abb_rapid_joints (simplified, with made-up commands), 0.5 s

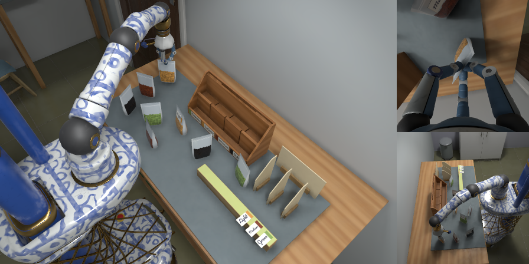R joints -27 65 7 44 -7 71 -7, 612 318 151, 0 0 -100, 77 64 -1, 0, tips 0 -9 146, 6 5 145, -6 5 145. Torso joints 565. Base. Camera -39 -634 1078, 41 46 -79, 74 -67 0
MoveAbsJ [-27.3,65.2,7.3,44.1,-7.1,71.3,-7.3], v10, fine, tool0;
g_MoveTo 0.1;
Set_thumb [0.0,-8.7,146.1];
Set_index [6.0,4.5,145.2];
Set_middle [-6.4,4.6,145.1];
Set_torso [565.3];
Set_base [0.0,0.0,0.0];

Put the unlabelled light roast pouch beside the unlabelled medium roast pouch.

MoveAbsJ [-26.6,42.7,3.4,68.2,-2.2,69.5,14.2], v300, fine, tool0;
g_MoveTo 0.0;
Set_thumb [0.0,1.8,140.6];
Set_index [-3.0,-4.5,139.2];
Set_middle [2.0,-3.7,139.1];
Set_base [-0.1,-0.2,0.0];
